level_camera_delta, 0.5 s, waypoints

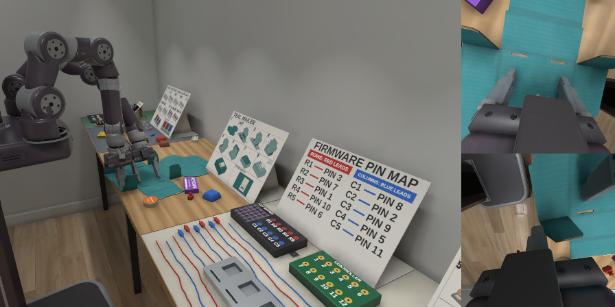R -425 546 1179, 1 100 0, 77 0 63, 0. L -350 576 1305, 29 88 -36, -78 0 -63, 79. Base. Camera 1396, 0 34 94, 100 -1 0

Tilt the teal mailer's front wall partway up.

R522476520500500500501 L498510499500500501501 B500500500
